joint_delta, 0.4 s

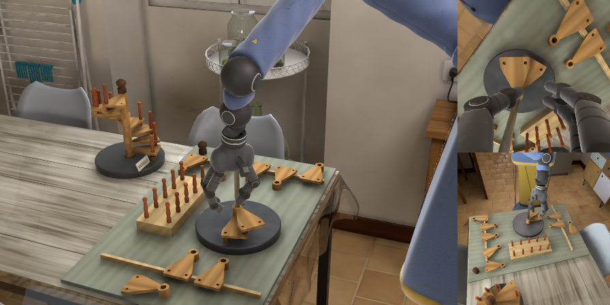R joints 112 13 -119 113 -63 3 131, 678 31 892, 14 -3 -99, 55 83 5, 38, tips 0 -31 177, 15 30 178, -15 29 178. Torso joints 650. Base. Camera -166 1087 1735, 55 -69 -46, -79 -61 -3

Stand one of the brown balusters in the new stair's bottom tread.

R497469488381511554409501t500500500i500500500m500500500 B500500500
